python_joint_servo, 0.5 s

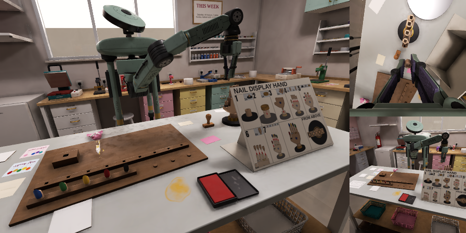R joints -10 120 -80 68 -63 110 -28, 582 415 285, -1 0 -100, 92 39 -1, 14. Torso joints 609. Base. Camera 1282 -126 378, -89 31 -34, 34 94 -6
arm.servo_j([-0.171, 2.103, -1.394, 1.179, -1.107, 1.916, -0.493])
arm.gripper.move(0.014)
torso.move(0.609)
base.move(0.000, 0.000, 0.000)

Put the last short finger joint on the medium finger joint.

arm.servo_j([-0.514, 2.068, -1.519, 0.882, -1.197, 1.912, -0.510])
arm.gripper.move(0.000)
